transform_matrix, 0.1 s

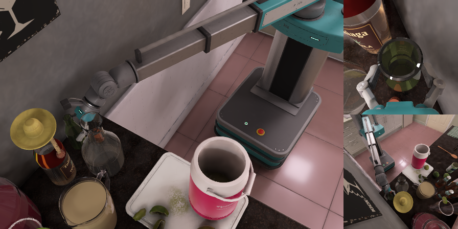R 1082 -329 84, 76 -15 -63, -19 -98 1, 66. Camera 1318 287 980, -45 -37 -82, -62 79 -1
matrix: 0.622 -0.187 0.760 1.082 -0.108 -0.982 -0.154 -0.329 0.776 0.014 -0.631 0.084; gripper: 0.066

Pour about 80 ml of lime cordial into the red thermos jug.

matrix: 0.608 -0.187 0.771 1.082 -0.104 -0.982 -0.156 -0.329 0.787 0.014 -0.617 0.065
